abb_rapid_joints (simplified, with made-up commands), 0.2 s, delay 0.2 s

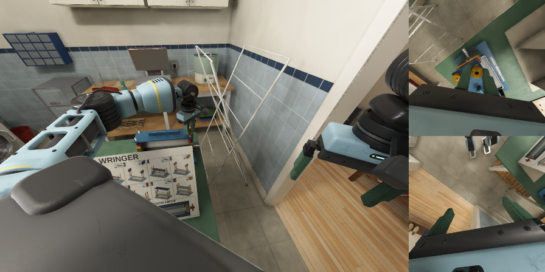R joints 102 29 -62 116 -76 115 -90, 346 -116 1193, 0 0 -100, 0 100 0, 110. L joints 100 44 -92 72 -90 88 -74, 559 349 1017, -1 1 -100, -98 20 1, 26. Torso joints 504. Base. Head 27 40. Camera 107 39 1439, 68 35 -64, 45 -89 0
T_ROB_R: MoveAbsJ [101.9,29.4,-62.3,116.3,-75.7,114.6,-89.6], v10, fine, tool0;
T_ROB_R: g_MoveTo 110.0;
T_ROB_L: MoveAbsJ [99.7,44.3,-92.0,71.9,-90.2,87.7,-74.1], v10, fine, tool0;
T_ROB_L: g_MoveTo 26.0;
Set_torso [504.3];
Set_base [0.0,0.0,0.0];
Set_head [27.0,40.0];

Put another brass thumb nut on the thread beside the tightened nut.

T_ROB_L: MoveAbsJ [98.8,44.2,-92.1,71.6,-90.6,86.8,-74.2], v40, fine, tool0;
T_ROB_L: g_MoveTo 16.3;
Set_base [0.0,0.1,0.0];
